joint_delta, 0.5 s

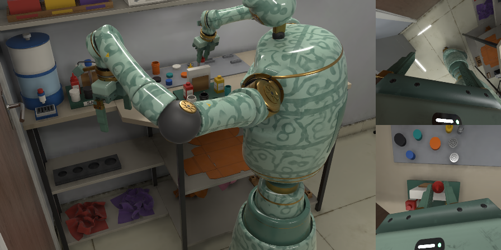R joints 107 69 -99 121 107 -105 -65, 464 -357 162, 28 -19 -94, -50 -86 2, 27. L joints 144 70 -112 101 162 -139 84, 412 410 324, 0 0 -100, 0 -100 0, 110. Torso joints 325. Base. Camera -135 1150 889, 34 -76 -56, -92 -39 -3

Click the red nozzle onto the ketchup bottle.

R511317470522526473718473 L501500500500501500500500
